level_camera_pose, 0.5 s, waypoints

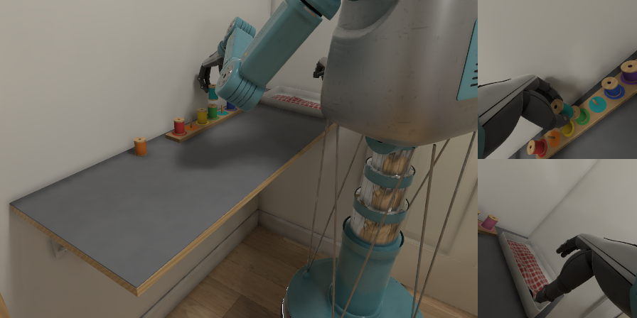R 291 325 1183, -3 86 51, -5 -51 86, 90, tips 16 -5 125, 21 99 125, 4 100 125. L -73 342 1132, -3 100 2, 83 3 -56, 26, tips 16 -27 124, 21 -69 125, 4 -67 125. Base. Camera 461, 1 47 88, 100 -3 0
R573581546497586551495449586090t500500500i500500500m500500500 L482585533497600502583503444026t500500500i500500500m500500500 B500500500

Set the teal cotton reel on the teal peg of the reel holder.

R573581546497586551495449586091i500501500 L488591546497600502583503444012t500493499i500504499m500503499
